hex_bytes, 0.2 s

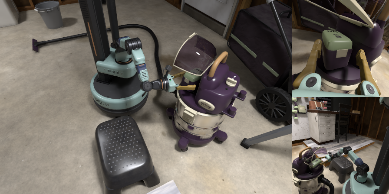R 214 593 671, 96 7 27, 27 1 -96, 96. Camera 1038, 0 73 68, 100 1 0

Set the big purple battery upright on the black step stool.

8027F68118C68007F00A1
